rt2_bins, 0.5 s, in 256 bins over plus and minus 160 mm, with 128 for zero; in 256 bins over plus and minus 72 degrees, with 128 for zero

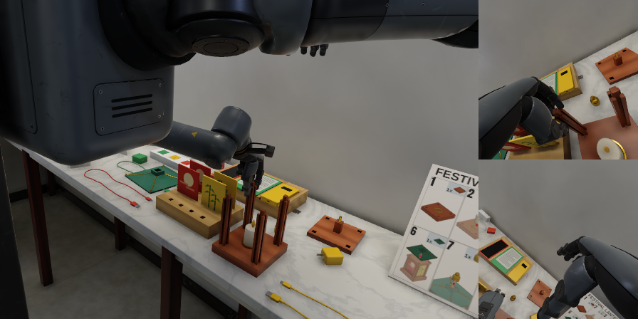R 552 -118 502, 0 0 -100, 100 0 0, 96, tips 17 -13 122, 29 106 123, 6 107 125, -18 107 121. L 504 -63 149, 6 -3 -100, -98 -18 -5, 25, tips 16 -25 123, 26 -69 124, 6 -65 124, -13 -41 61. Base. Camera -208 -432 537, 81 47 -36, 53 -84 10

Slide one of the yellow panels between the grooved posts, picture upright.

0 128 128 128 128 128 128 0 128 128 128 128 128 128 128 128 128 128 128 128 127 140 158 129 129 123 182 128 128 128 128 129 128 128 128 128 128 128 130 128 128 128
